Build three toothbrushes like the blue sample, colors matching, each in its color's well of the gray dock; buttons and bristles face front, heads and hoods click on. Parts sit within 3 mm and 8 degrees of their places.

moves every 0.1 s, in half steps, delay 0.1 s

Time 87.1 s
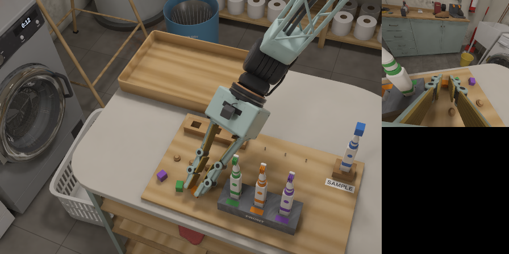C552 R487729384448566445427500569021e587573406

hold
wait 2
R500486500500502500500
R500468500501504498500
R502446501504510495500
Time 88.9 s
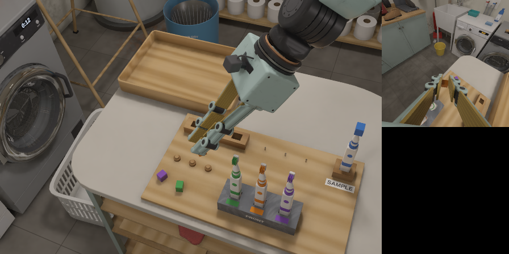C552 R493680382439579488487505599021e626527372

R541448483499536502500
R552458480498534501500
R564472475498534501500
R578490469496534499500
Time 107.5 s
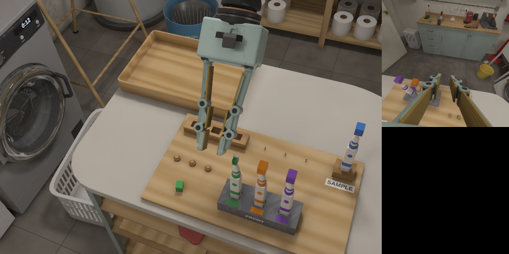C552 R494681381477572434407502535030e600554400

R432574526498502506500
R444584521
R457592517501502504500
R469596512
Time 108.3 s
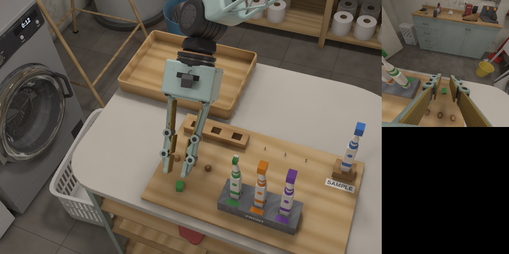C552 R476716387476571433406501534030e580584409

R500538500
R502524501
R499512502
R500504500
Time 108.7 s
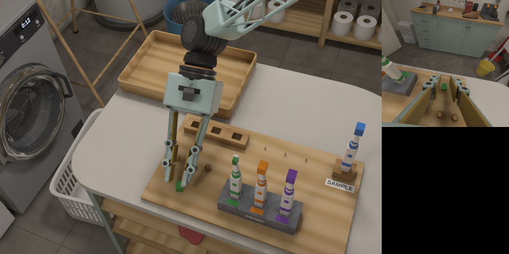C552 R476724388476571434406500534030e578587409

hold
hold
R500510500
R500520500
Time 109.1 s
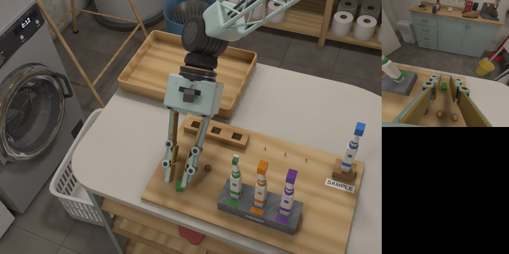C552 R476724388476571434406500535030e578587409

R500524500
R500522500
R499518502
R499514502
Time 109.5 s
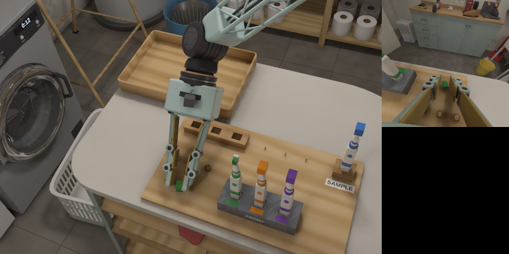C552 R476729388476571434406500534030e577590410

hold
hold
R500500500500500500479
hold
hold
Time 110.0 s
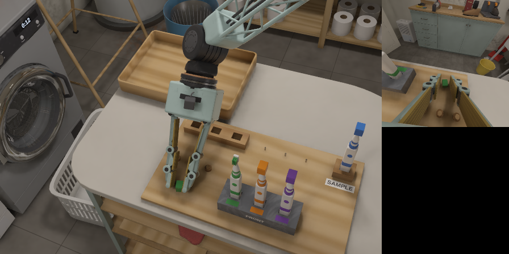C552 R476730388476571434406500534030e577591410

hold
hold
hold
hold
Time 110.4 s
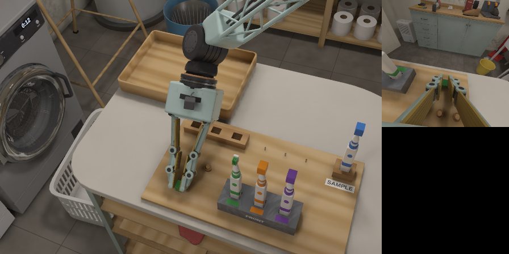C552 R476730388476571434406500534017e577591410

hold
R501486498
R502468499498500499500
R504444499497502497500
R507428498495502494500
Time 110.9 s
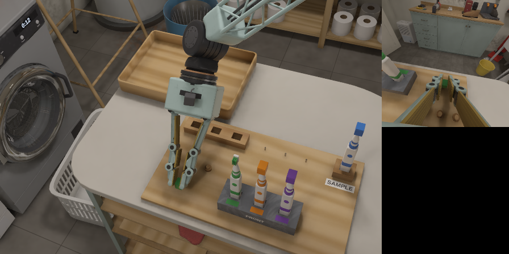C552 R476724388475570433407501536017e579587409

R516412494492500491500
R525404493490500491500
R536404490489500488500
R544406486487500488500
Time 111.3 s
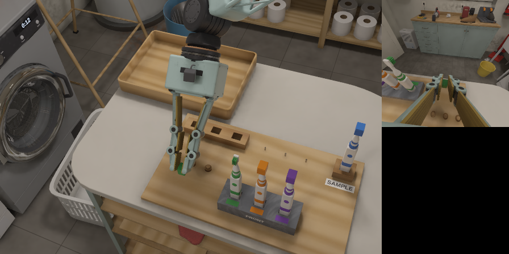C552 R481704386478568430408509537017e586575408

R553412483487500488500
R562418481487500488500
R565426480487500488500
R564434482489498488500
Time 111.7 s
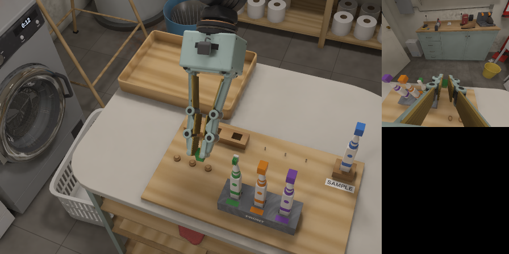C552 R494685382481564426410519539017e596561406

R559448484490498491500
R553460484492498493500
R541480487493498494500
R530494490
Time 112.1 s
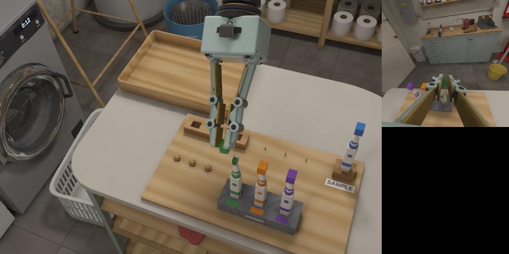C552 R506676379483561423411524539017e604553404

R516510494
R505516497
R500514500
hold
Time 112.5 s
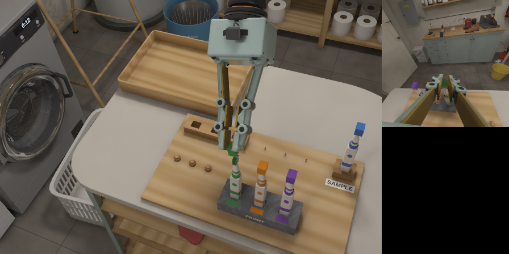C552 R508679378485561422411526537017e603554405

hold
hold
hold
R501504498
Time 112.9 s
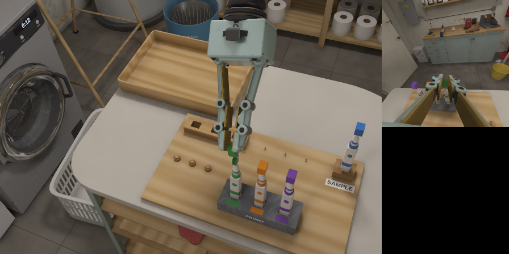C552 R508679379485561422411526537017e604553405

R501508496
R501508496
R502504494
R502502494
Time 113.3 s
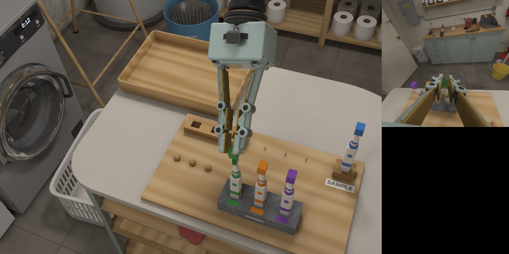C552 R508680378485561422411526537017e603554405

R502502492502500501500
R504504495508500507500
R506504495514500515500
R507504496520500518500
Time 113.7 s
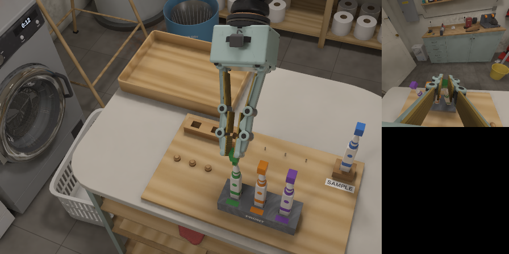C552 R509681376482563425409519538017e606550402

R505504497522500517500
R504504499520500516500
R502504501517500513500
R502502501510500507500
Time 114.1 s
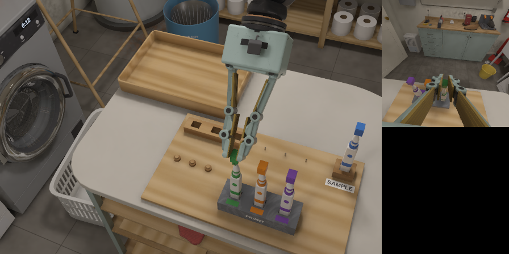C552 R510682376472570434408501540017e612543397

hold
hold
R498500499500500500500
hold
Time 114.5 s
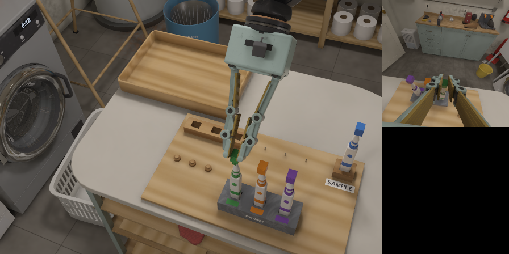C552 R510682376472571435408500540017e613542396

hold
R500506500
R500510500
R500512500
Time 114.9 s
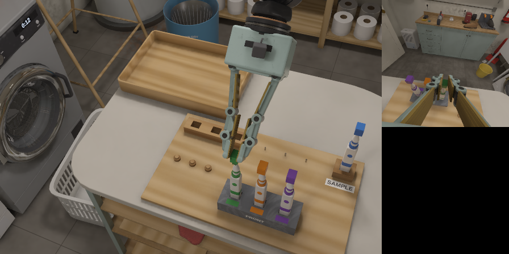C552 R510683376472571435408500540017e612542396

R500512500
R500512500
R500512500
R500512500
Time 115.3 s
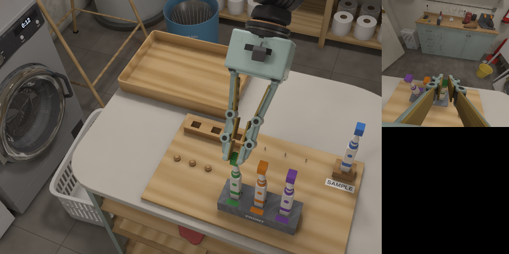C552 R510685376472571435408500540017e611543397

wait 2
R501506498
R501500498
R501494498
R498492499
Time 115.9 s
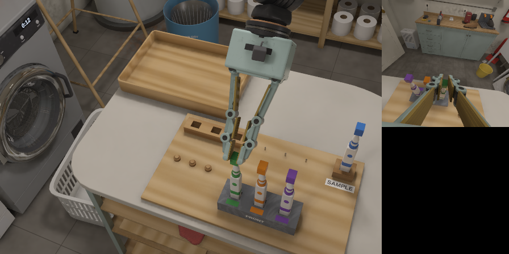C552 R510685376472571435408500540017e612543397

R500492500
hold
hold
hold
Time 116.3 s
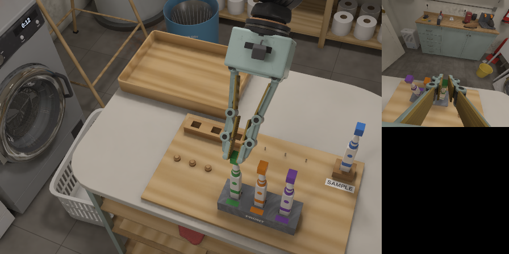C552 R510684376472571435408500540017e612542396

R500504500
R500508500500500500513
R500508500
hold
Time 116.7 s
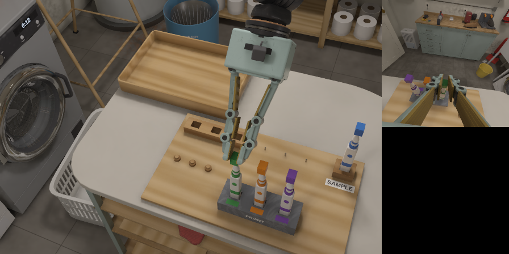C552 R510685376472571435408500540022e612543397

hold
hold
hold
R500484500
R499466502500500500540
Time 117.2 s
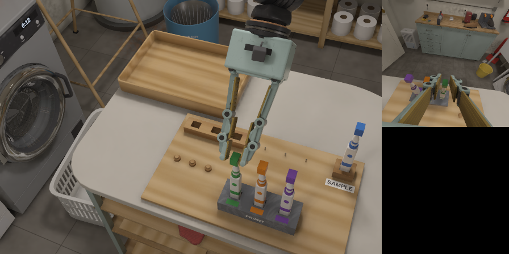C552 R510684376472571435408500540030e612543396

R502444507500500500540
R505432512500500500540
R512424524500500500540
R515428534500500500540
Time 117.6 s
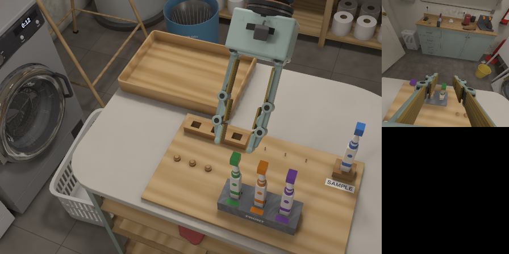C552 R511670379472571436408500540067e620536395

R514440536498500499540
R512454529498498499529
R508468521
R506480514
